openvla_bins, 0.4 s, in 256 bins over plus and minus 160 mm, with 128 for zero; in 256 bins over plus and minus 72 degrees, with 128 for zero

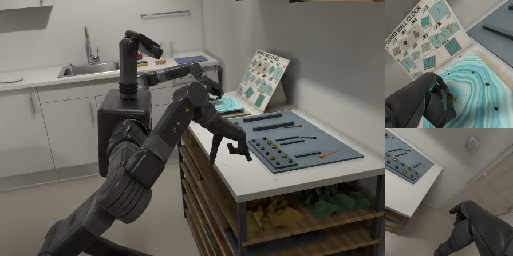R 110 87 1039, 7 93 36, 99 -10 6, 65, tips 15 -9 124, 15 99 126, 7 44 74, -10 40 66, -21 39 60. L 122 -150 2014, 7 93 36, -93 19 -31, 6, tips 17 -31 107, 18 -61 108, 6 -44 67, -10 -41 60, -22 -41 54. Base. Camera 645, -7 -93 -36

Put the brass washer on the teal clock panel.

128 128 128 128 128 128 172 128 128 128 128 128 128 128 128 128 128 128 128 128 128 128 130 137 131 128 128 128 5 128 128 128 128 128 128 128 128 128 128 128 128 128 128 128 128 128 128
